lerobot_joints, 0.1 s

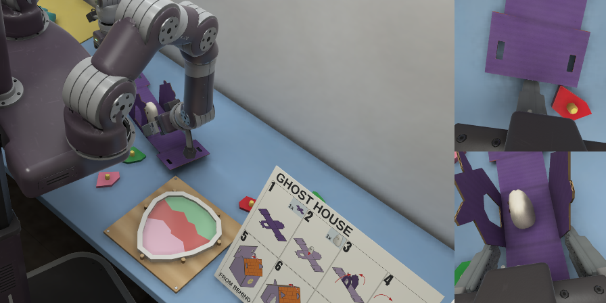R joints -18 52 63 62 -75 -39 5, 358 49 40, 2 64 -77, 100 -2 1, 91. L joints 29 67 24 87 52 13 -171, 363 311 16, -1 -21 -98, -100 2 1, 0. Torso joints 856. Base. Camera -377 -1076 1419, 44 52 -74, 82 -56 10
{"right_j1.pos": -18.0, "right_j2.pos": 51.7, "right_j3.pos": 62.7, "right_j4.pos": 61.9, "right_j5.pos": -74.6, "right_j6.pos": -38.7, "right_j7.pos": 4.9, "right_grip.pos": 97, "left_j1.pos": 28.9, "left_j2.pos": 66.6, "left_j3.pos": 24.5, "left_j4.pos": 87.2, "left_j5.pos": 51.6, "left_j6.pos": 12.9, "left_j7.pos": -171.3, "left_grip.pos": 0, "t1.pos": 856.2, "forward.pos": 0.0, "left.pos": 0.0, "turn_left.pos": 0.0}

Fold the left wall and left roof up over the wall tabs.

{"right_j1.pos": -18.0, "right_j2.pos": 51.7, "right_j3.pos": 62.7, "right_j4.pos": 61.9, "right_j5.pos": -74.6, "right_j6.pos": -38.7, "right_j7.pos": 4.9, "right_grip.pos": 97, "left_j1.pos": 28.3, "left_j2.pos": 65.1, "left_j3.pos": 25.8, "left_j4.pos": 87.5, "left_j5.pos": 53.0, "left_j6.pos": 12.8, "left_j7.pos": -172.1, "left_grip.pos": 0, "t1.pos": 856.2, "forward.pos": 0.0, "left.pos": -0.2, "turn_left.pos": 0.0}
